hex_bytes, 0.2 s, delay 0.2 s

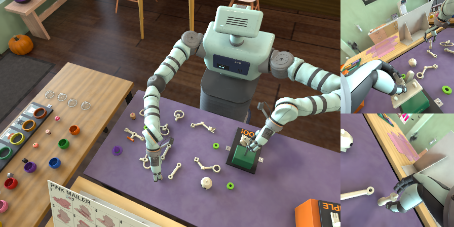R -121 1026 380, 0 100 1, -2 1 -100, 34, tips 13 16 105, 18 62 105, 3 62 105. L 277 904 453, -31 94 16, 42 -1 91, 21, tips 12 -23 106, 18 -57 107, 3 -57 108. Base. Camera 1098, -6 82 56, 100 7 0

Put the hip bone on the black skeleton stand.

8008008008008008009538008008008008008008008008007887FB932800800800ED3800800800800800800800800800800800800
